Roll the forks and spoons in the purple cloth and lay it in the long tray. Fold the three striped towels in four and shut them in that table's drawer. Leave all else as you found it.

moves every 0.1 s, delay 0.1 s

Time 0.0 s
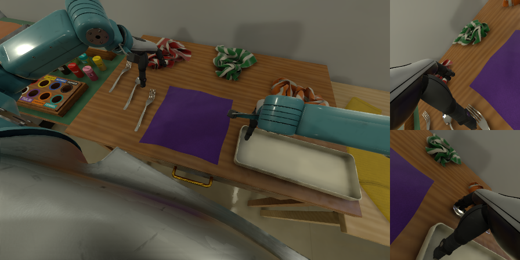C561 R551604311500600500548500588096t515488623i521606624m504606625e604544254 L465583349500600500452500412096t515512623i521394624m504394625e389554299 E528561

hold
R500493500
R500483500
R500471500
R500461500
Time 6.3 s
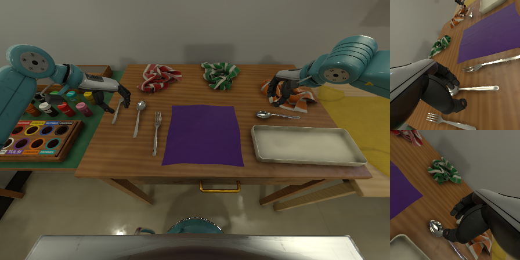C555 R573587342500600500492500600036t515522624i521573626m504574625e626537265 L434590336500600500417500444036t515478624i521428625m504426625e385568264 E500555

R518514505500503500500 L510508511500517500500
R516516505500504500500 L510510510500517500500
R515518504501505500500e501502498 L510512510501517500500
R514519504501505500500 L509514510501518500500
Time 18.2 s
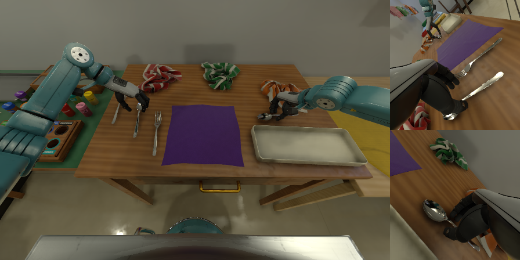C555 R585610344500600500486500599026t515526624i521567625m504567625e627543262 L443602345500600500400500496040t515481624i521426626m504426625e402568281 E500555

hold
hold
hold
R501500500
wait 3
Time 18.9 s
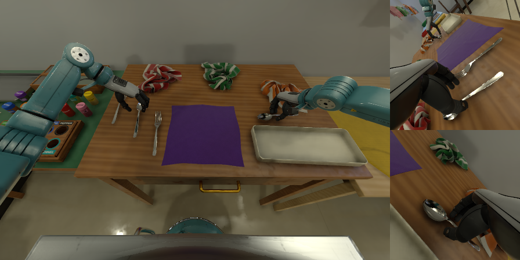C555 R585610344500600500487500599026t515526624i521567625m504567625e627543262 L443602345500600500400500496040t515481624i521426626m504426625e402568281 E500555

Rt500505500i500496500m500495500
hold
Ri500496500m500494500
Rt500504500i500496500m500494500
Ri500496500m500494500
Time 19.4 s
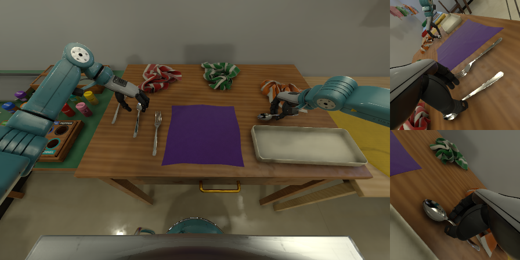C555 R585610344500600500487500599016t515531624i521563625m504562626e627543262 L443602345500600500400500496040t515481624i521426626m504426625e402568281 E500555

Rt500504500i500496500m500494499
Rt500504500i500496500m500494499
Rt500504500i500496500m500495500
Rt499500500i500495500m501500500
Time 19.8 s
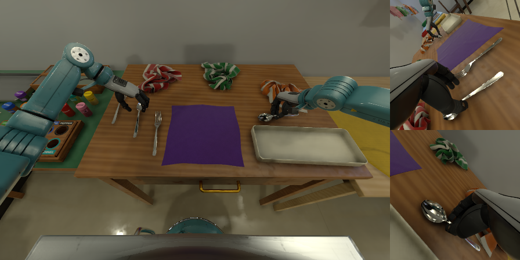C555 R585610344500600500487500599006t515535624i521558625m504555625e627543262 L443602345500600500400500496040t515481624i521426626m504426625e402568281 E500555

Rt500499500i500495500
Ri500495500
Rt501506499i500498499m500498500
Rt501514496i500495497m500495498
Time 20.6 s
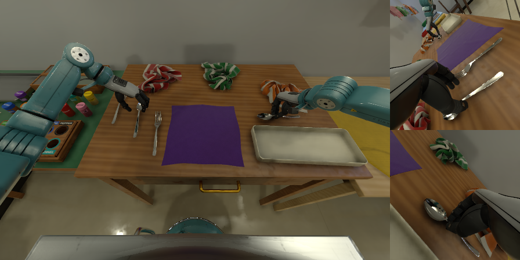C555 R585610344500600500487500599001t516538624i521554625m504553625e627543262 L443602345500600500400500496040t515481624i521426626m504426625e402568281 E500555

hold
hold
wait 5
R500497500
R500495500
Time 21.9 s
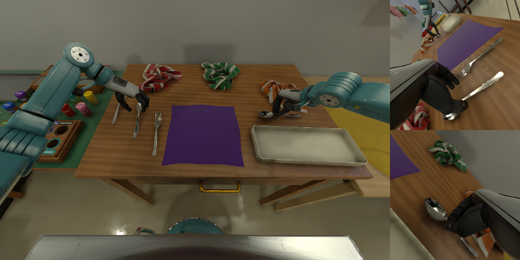C555 R585606344500600500487500599001t515538624i521554625m504553625e628542261 L443602345500600500400500496040t515481624i521426626m504426625e402568281 E500555

R500489501
R500490500
R500492500
R499494500
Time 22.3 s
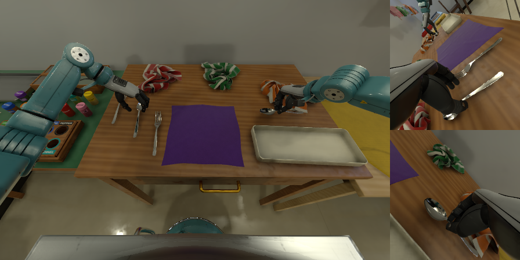C555 R585602344500600500487500599001t515538624i521554625m504553625e628540261 L443602345500600500400500496040t515481624i521426626m504426625e402568281 E500555

hold
R500499500
Rt500517493m501493496
hold
R499500500 Lt500496500i500504500m500502500
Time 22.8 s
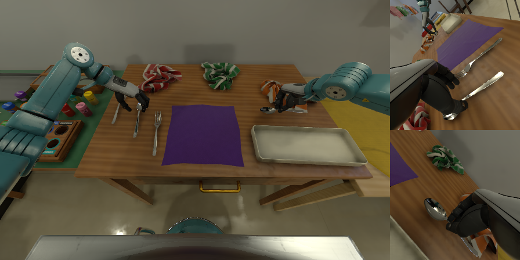C555 R585601344500600500487500599001t515538624i521554625m504553625e628540261 L443602345500600500400500496040t515481624i521426626m504426625e402568281 E500555

R492499499 Lt500494500i500506500m500504500
R483498498 L500501500m500504500
R472496497500501500500 Lt500499500i500501500m500501500
R464495496500502500500 L499502500t500495499i500504499m500501500
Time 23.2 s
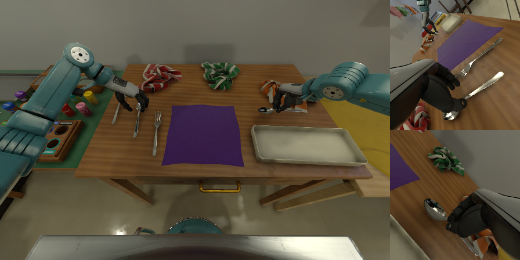C555 R581601344500600500487500599001t515538624i521554625m505553625e627540262 L443602345500600500400500496031t515476624i521431626m504429625e402568281 E500555

R461496496500503500500e488499519 Lt500499500i500501500m500502500
R461497496 L499502500t500497499i500503499m500501500
R461497495500502500500 Lt500502500i500499500m500502500
R461499495500502500500 L500502500
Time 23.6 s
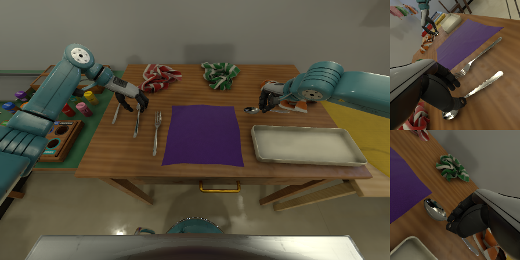C555 R566599342500600500490500599001t515538624i521554625m505553625e623540270 L443603345500600500400500496027t515473624i521433625m504431625e402569281 E500555

R460500496500502500500 L500502500
R459500495500502500500
R459501494 L499501500
R460502495500501500500 L499501499500501500500
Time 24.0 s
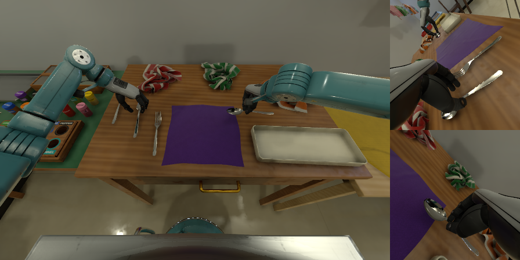C555 R549599340500600500493500600001t515538624i521554625m505553625e614542279 L443604345500600500400500496028t515475624i521432625m504432625e402569281 E500555

R460502495500502500500 L500502499
R460502495500502500500 L500502500
R460503495500502500500 L499503500
R461504495 L499503500
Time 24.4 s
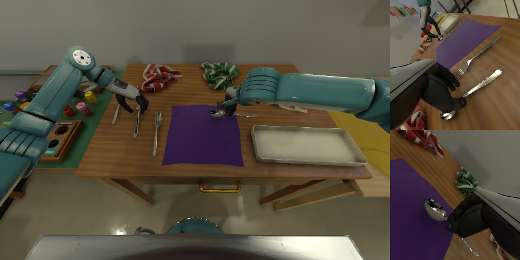C555 R532600338500600500495500600001t515538624i521554625m505553625e602545289 L442605345500600500400500497028t515475624i521432625m504432625e403569281 E500555

R462505496500501500500 L500503500
R464506496500502501500 L500504500
R465512496 L500506500
R468518497501502500500 L500508500
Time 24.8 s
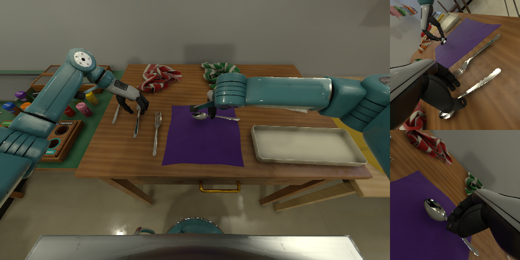C555 R516602337500600500498500600001t515538624i521554625m505553625e588547295 L442606345500600500400500497028t515475624i521432625m504432625e403570281 E500555

R480518499 L500510500
R492515500 L500509500
R499509500 L500505500
hold
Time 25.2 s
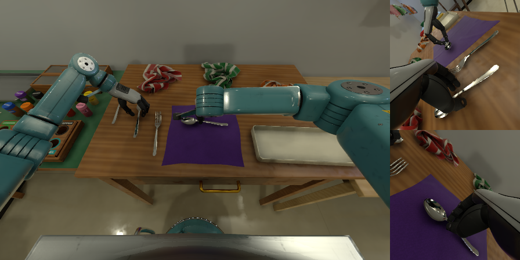C555 R507609336500600500500500600001t515538624i521554625m505553625e579552297 L442610345500600500400500497028t515475624i521432625m504432625e403571280 E500555

hold
hold
Rt501513496i500492497m500494498 Lt500498500i500502500m500502500
Rt500504499i500497499m500498499 Lt500496500i500504500m500504500
Rt500499500i500501500m500501500 Lm500504500
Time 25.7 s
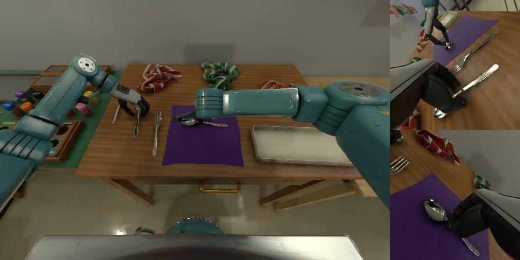C555 R506610336500600501500499600001t515538624i521554625m505553625e578552297 L442610345500600500400500497027t515475624i521433625m504432625e403571280 E500555

Rt500499500 Lt500497500i500504500m500504500
Rt500499500i500502500m500502500 Lt500497500i500504500m500504500
Rt500498500i500502500m500502500 Lt500497500i500504500m500504500
Rt500495500i500506500m500507500 Lt500497500i500504500m500504500
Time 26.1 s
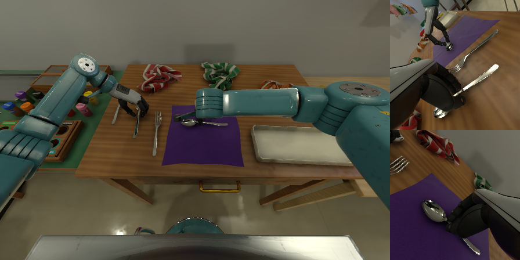C555 R506610336500600501500499600005t515535624i521555625m505555625e579552297 L442610345500600500400500497018t515470624i521438625m504438625e403571280 E500555

Rt500490500i500511500m500512500 Lt500497500i500504500m500504500
Rt500492500i500510500m500511500 Lt500497500i500504500m500504500
Ri500507500 Lt500497500i500505500m500505500
Lt500497500i500505500m500505500
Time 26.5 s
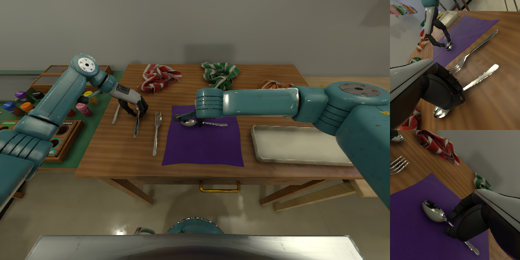C555 R506610336500600501500499600023t515527624i521565625m505566625e579552297 L442610345500600500400500497009t516467624i521443625m504443625e403571280 E500555

Rm499501500 Lt500496500i500505500m500505500
Lt499500500m500502500
Lt500494498i500504498m500501499
Lt501486495i499508496m500503498
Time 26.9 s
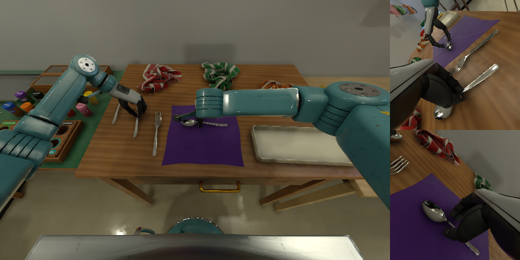C555 R506610336500600501500499600028t515526624i521568625m504568625e579552297 L442610345500600500400500497004t515465625i521447626m504447626e403571280 E500555

Lt502480493i499511495m500505497
Lt502482493
Lt501484494m500506497
L500503500t500493498i499506498m500503499
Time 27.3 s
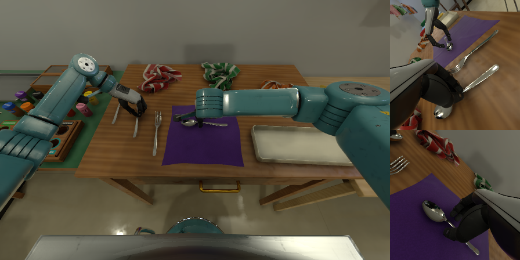C555 R506610336500600501500499600028t515525624i521568625m504568625e579552297 L442609345500600500400500497000t516459622i521449624m504448624e403571280 E500555

Lt501495499
Lt500498500i499504499m500501500
Lt500499500
Li500504499
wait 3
R500492500 L500501500
R500483500 L500497500
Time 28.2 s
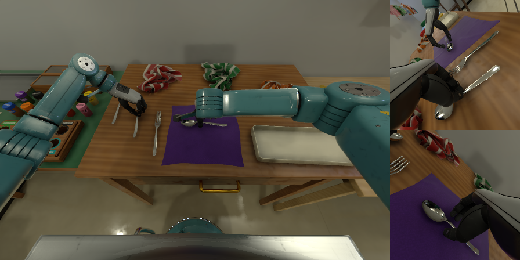C555 R506610336500600501500499600028t515525624i521568625m504568625e578552297 L442609345500600500400500497000t516459623i521449625m504449625e403571281 E500555

R500478501 L499494500
R501477501499499500500 L499491500t500496499i500504498m500501500
R504480499499496500500 L500490500t501495499i500505498m500501500
R507484499500494500500 L501491500t501494498i499505498m500502500
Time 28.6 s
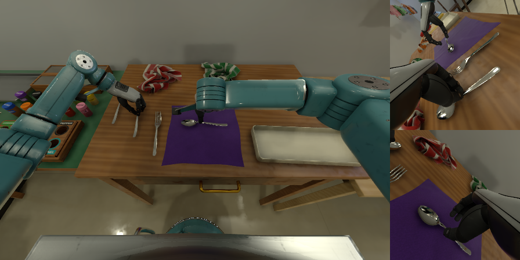C555 R507601336500600500499500600028t515525624i521568625m504568625e579548298 L442607345500600500400500497000t515460623i521450625m504450624e403570281 E500555

R512488498500494500500 L501492500t501493498i499506498
R516488498500494500500 L501493500t501492497i499507497m501502499
R520489497500494500500 L501493500t501491497i499508497m501502499
R515493498500496500500 Lt502490497i499509497m500503499
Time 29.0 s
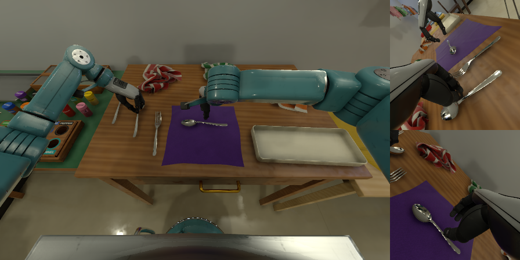C555 R511595335500600500491500600028t515525624i521568625m504568625e586544296 L442604345500600500400500497000t515459623i521450625m504451624e402569281 E500555

L500498500t501498499i500503499m499500500
Lt501500500i500502499
R500500500 Li500501499m500499500
R505498499500499500500 Lt500501500i500499500m500497501
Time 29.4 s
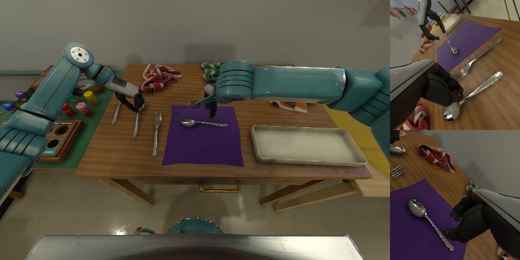C555 R515593334500600500487500599028t515525624i521568625m504568625e591543295 L443602345500600500400500497000t515460623i521450625m504451624e402568281 E500555

R511496498500498500500 L499501501t500507500i500492501m500490501
R519493497500496500500 L498502502t500513501i501485501m500488500
R527491495500495500500 L498502502t500513501i500484500m501485500
R532491495500494500500 L498502502m500489500
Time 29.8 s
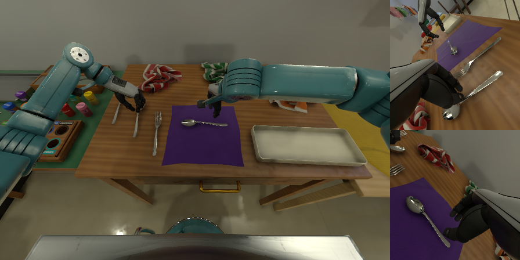C555 R519592334500600500484500599028t515525624i521568625m504568625e596542293 L442603346500600500400500497009t515466624i521443626m504443625e403568281 E500555

R534493495499494500500 L498502502500499500500
R535495495499495500500 L499502502
R538498494500496500500 L499502501m500499500
R541500494500496500500 L500502501
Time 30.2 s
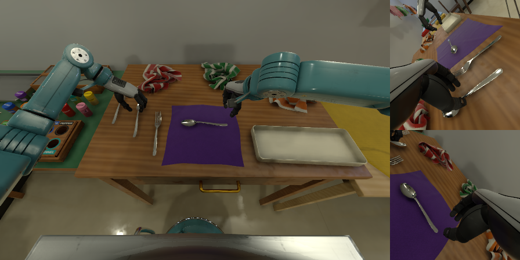C555 R534589331500600500476500597028t515525624i521568625m504568625e610539284 L441603346500600500400500496028t515474625i521432625m504432625e403568282 E500555

R544501494499496500500 L500502501
R543500495499496500500 L500503501
R538500495500496500500 L500504500
R529500496500497500500 L500506500
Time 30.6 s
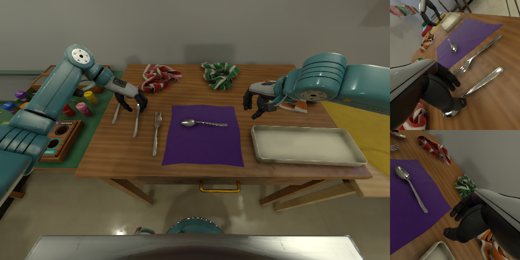C555 R551589329500600500470500595028t515525624i521568625m504568625e623539269 L441604347500600500400500496028t515475625i521432625m504432625e403568282 E500555

R519500498500497500500 L500508500
R509500500 L500511500
R503500500 L500514500
L500512500
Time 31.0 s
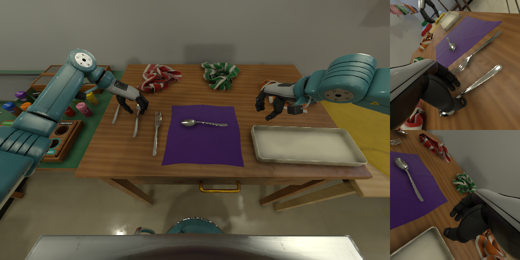C555 R560589328499600500466500594028t515525624i521568625m504568625e628538261 L441608347500600500400500496028t515475625i521432625m504432625e404569281 E500555

R500500500
L500501500
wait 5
R499500500
hold
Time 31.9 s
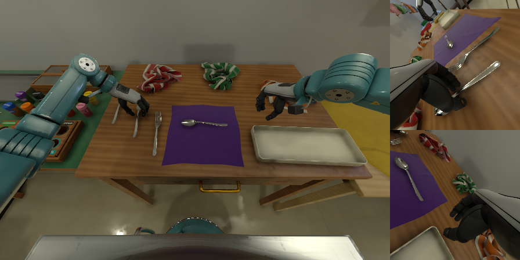C555 R560589328500600500466500594028t515525624i521568625m504568625e628538261 L441611347500600500400500496028t515475625i521432625m504432625e404571281 E500555

hold
Lt500498500i500501500
Lt500494500i500505500m500504500
hold
Lt500495500i500506500m500504500
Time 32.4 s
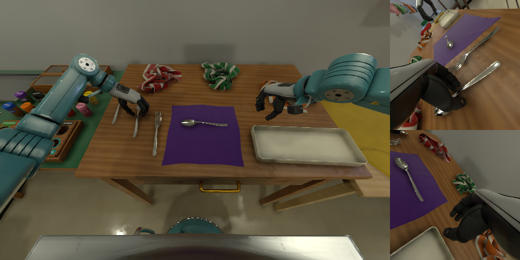C555 R560589328500600500466500594028t515525624i521568625m504568625e628538262 L441611347500600500400500496025t515473625i521433626m504432625e404571281 E500555

Lt500495500i500506500m500505500
Lt500495500i500506500
Lt500495500i500506500m500505500
Lt500495500i500506500m500505500
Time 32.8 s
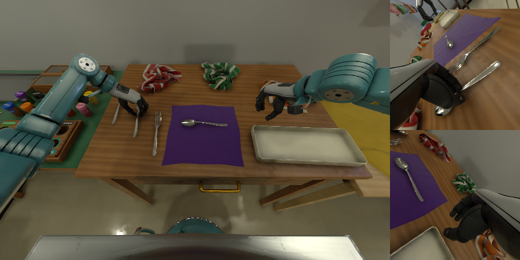C555 R560589328500600500466500594028t515525624i521568625m504568625e628538262 L441611347500600500400500496012t515466625i521441626m504438625e404571281 E500555

Lt500495500i500506500m500505500
Lt500495499i500506499m500505500
Lt500500499i500501499m500505500
Lm500505500
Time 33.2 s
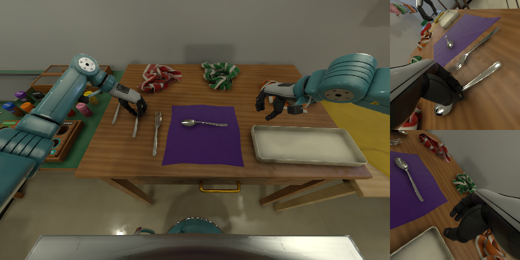C555 R560589328500600500466500594028t515525624i521568625m504568625e628538262 L441611347500600500400500496003t515463625i522446626m504444625e404571281 E500555

Lt501491498i499506498m500501499
Lt502483495i499511497m501501498
Lt502477492i498515495m501503497
Lm500504498
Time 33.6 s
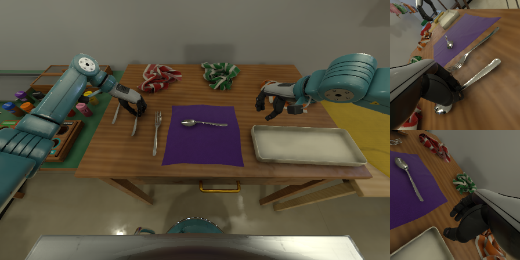C555 R560589328500600500466500594028t515525624i521568625m504568625e628538261 L441611347500600500400500496000t515458624i521449625m504447625e404571281 E500555

Li499513494
Li500514494
hold
Lt503490496i498509496m501501499
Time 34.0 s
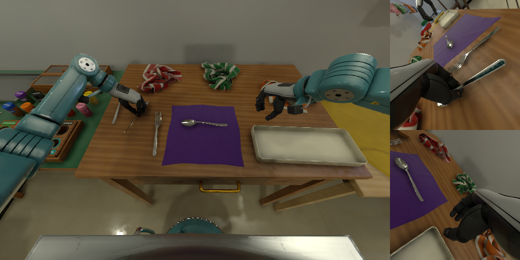C555 R560589328500600500466500594028t515525624i521568625m504568625e628538261 L441611347500600500400500496000t514455623i522450625m504448624e404571281 E500555

Lt502495498i498505498m501500500
hold
hold
hold
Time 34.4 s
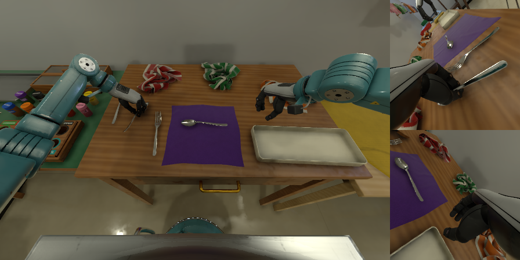C555 R560589328500600500466500594028t515525624i521568625m504568625e628538261 L441611347500600500400500496000t514456623i522449625m505448624e404571281 E500555

Lt502494498
Lt501501501i499496501m500502499
Lt501519504i499477504m500512483
Lt498541503i497460502m501513465
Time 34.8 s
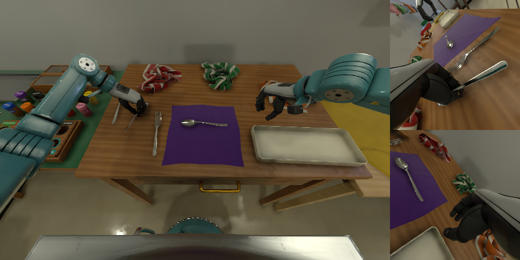C555 R560589328500600500466500594028t515525624i521568625m504568625e628538261 L441611347500600500400500496000t514458624i521446626m505449623e404571281 E500555

Lt500547499i497458498m501506461
Lt502530498i496473497m501497470
Lt502520496i496482496m501496484
hold
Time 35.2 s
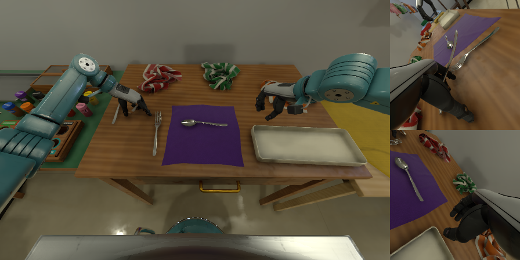C555 R560589328500600500466500594028t515525624i521568625m504568625e628538262 L441611347500600500400500496060t515504625i518401626m506457579e404571281 E500555

hold
Lm500500499
hold
hold
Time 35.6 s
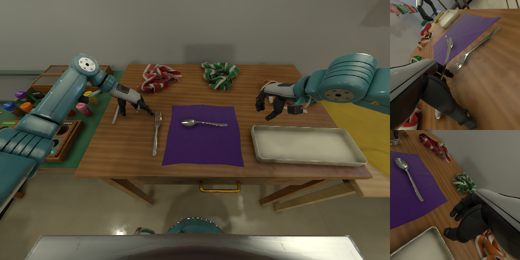C555 R560589328500600500466500594028t515525624i521568625m504568625e628538262 L441611347500600500400500496072t515512623i516395624m506456574e404571281 E500555

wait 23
Lm500502500
Lm499502503
Lm499498506
Lm500498506
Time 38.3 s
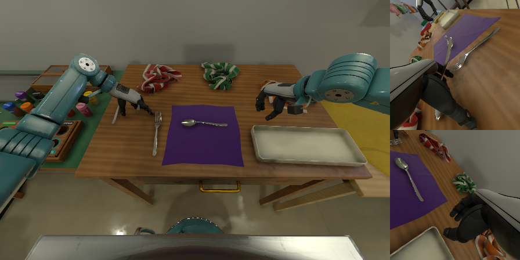C555 R560589328500600500466500594028t515525624i521568625m504568625e628538262 L441611347500600500400500496071t516512623i516395623m506458575e404571281 E500555

Lm500498506
Lm500498505
Lm500499505
Lm500499504
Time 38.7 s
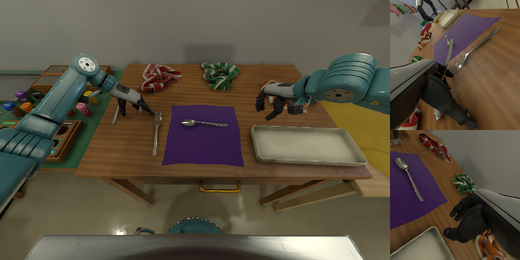C555 R560589328500600500466500594028t515525624i521568625m504568625e628538261 L441611347500600500400500496073t516512623i516395623m506455583e404571281 E500555

Lm500500503
Lm500500503
Lm500501503
Lm500501503
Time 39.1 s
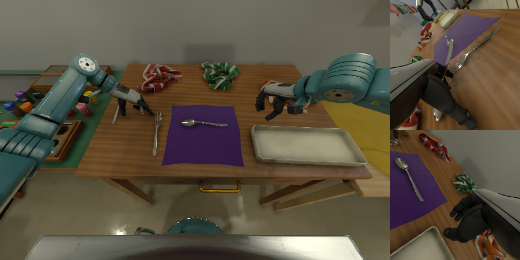C555 R560589328500600500466500594028t515525624i521568625m504568625e628538262 L441611347500600500400500496073t515512623i516395623m506455588e404571281 E500555

Lm500500503
Lm500505500
Lm500500503
Lm499495506
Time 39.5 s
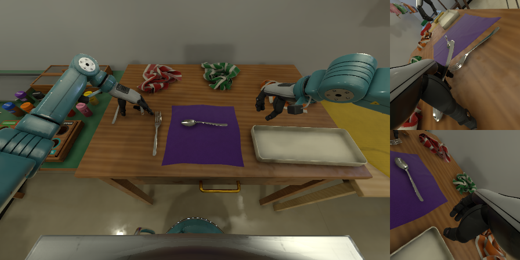C555 R560589328500600500466500594028t515525624i521568625m504568625e628538262 L441611347500600500400500496072t515512623i516395623m506456591e404571281 E500555

Lm499495506
Lm500495506
Lm501495506
Lm500494506
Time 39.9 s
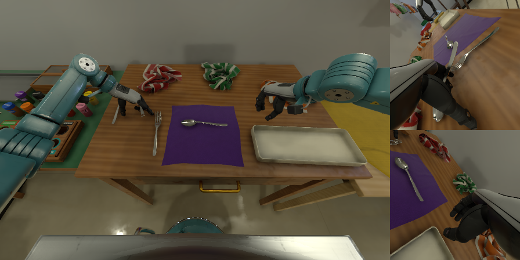C555 R560589328500600500466500594028t515525624i521568625m504568625e628538262 L441611347500600500400500496074t515512623i517393623m505453598e404571281 E500555

Lm500494506
Lm500494505
Lm500493505
Lm500493505
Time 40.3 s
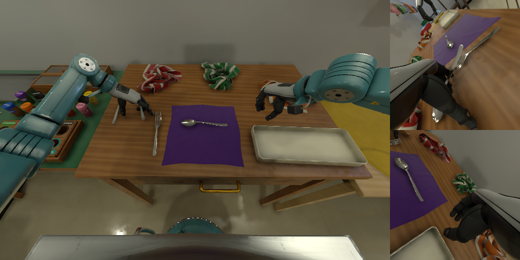C555 R560589328500600500466500594028t515525624i521568625m504568625e628538261 L441611347500600500400500496077t515512623i516394623m505446605e404571281 E500555

Lm500493505
Lm499492504
Lm499492504
Lm499492504
